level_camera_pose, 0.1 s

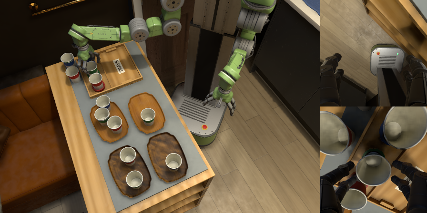R -432 1159 993, 0 100 0, 51 0 86, 77, tips 18 -47 146, 18 46 146, -18 46 146, -18 -47 147. L 278 1152 700, 0 100 0, -91 0 42, 126, tips 18 74 147, 18 -74 147, -18 -74 147, -18 74 147. Base. Camera 2048, -2 85 52, 100 2 0
R392790498500600500551500586077t500500500i500500500m500500500r500500500 L569788425500600500409500542126t500500500i500500500m500500500r500500500 B500500500

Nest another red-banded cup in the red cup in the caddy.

R390785498500600500551500586080t500498500i500502500m500502500r500498500 L570788425500600500409500542126
